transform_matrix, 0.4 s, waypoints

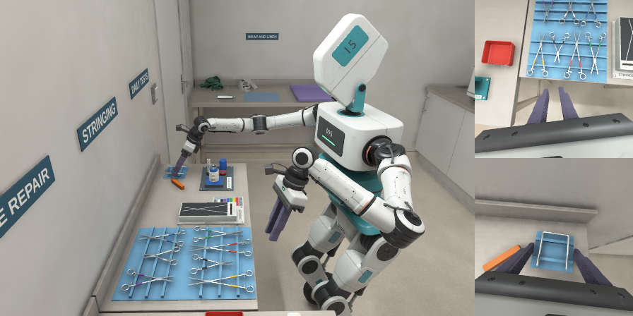R 711 -382 27, 48 -15 -87, -30 -95 0, 102. L 480 320 130, 33 0 -94, 0 -100 0, 26. Base. Camera 777 1108 778, -21 -88 -43, -97 24 0
right matrix: 0.826 -0.298 0.479 0.711 -0.260 -0.954 -0.146 -0.382 0.501 -0.004 -0.866 0.027; gripper: 0.102
left matrix: 0.943 -0.001 0.334 0.480 -0.001 -1.000 0.001 0.320 0.334 -0.002 -0.943 0.130; gripper: 0.026
base: 0.000 0.000 0.000

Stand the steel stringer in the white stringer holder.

right matrix: 0.825 -0.298 0.479 0.711 -0.260 -0.955 -0.146 -0.383 0.501 -0.004 -0.865 0.022; gripper: 0.062
